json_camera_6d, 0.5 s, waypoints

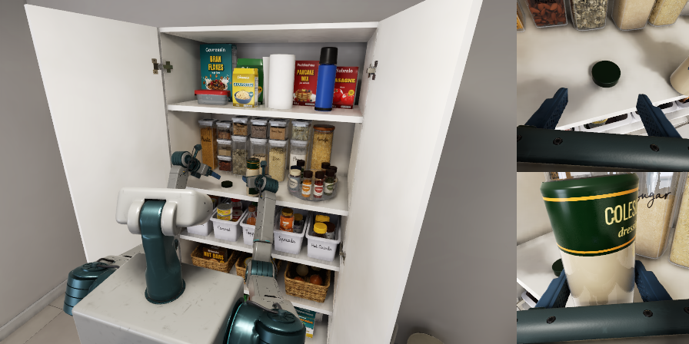R -32 26 1324, -36 -16 92, 93 -11 35, 72. L -235 14 1329, 46 33 82, 81 22 -54, 86. Camera 1903, 2 -94 -35
{"right": {"position": [-0.032, 0.026, 1.324], "rotation": [-0.045, -0.981, -0.188, 0.931, -0.110, 0.348], "gripper": 0.072}, "left": {"position": [-0.235, 0.014, 1.329], "rotation": [0.357, -0.919, 0.169, 0.811, 0.216, -0.543], "gripper": 0.086}}

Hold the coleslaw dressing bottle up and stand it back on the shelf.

{"right": {"position": [-0.033, 0.027, 1.324], "rotation": [-0.038, -0.981, -0.190, 0.931, -0.104, 0.350], "gripper": 0.053}, "left": {"position": [-0.235, 0.013, 1.328], "rotation": [0.358, -0.918, 0.169, 0.811, 0.216, -0.543], "gripper": 0.086}}
